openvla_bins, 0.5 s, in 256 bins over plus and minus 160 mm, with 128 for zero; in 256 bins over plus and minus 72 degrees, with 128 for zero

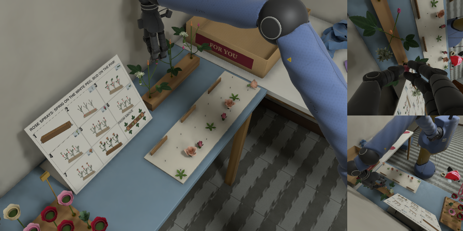R -70 -228 1395, 7 77 64, 49 53 -69, 1, tips 0 -13 176, 15 15 178, -15 6 177. Base. Camera 1183, 0 -62 -78

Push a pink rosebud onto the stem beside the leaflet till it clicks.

132 126 129 124 121 133 1 128 128 128 128 128 128 128 128 128 128 128 128
